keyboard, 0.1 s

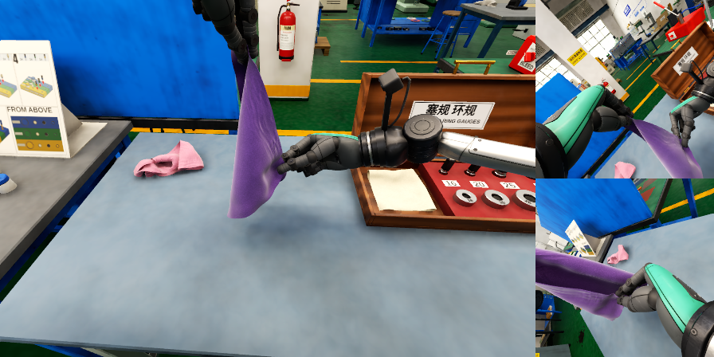R 25 281 322, -88 25 -40, -31 32 89, 0, tips 15 40 126, 24 48 125, 8 49 127, -9 40 59, -21 39 54. L -31 90 331, 20 91 37, -43 42 -80, 0, tips 14 -41 126, 24 -50 126, 5 -49 126, -10 -43 56, -22 -42 51. Base. Head 4 36. Camera 444, -1 70 72, 100 1 0

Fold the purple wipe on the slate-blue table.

R> d1 r1 l1 little 0 1 -1 L> a1
